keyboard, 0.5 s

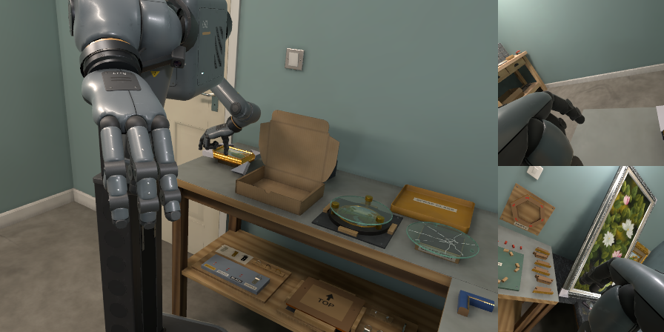R -95 188 375, 9 98 -19, 42 -21 -88, 96, tips 17 -13 122, 29 106 123, 6 107 125, -18 107 121. L -102 511 1446, -11 97 23, 99 10 7, 57, tips 17 3 124, 28 -96 125, 6 -44 75, -13 -40 67. Base. Camera 622, 3 36 93, 100 -7 0

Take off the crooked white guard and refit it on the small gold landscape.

L> d71 f40 w11 i14 e20 l11 x1
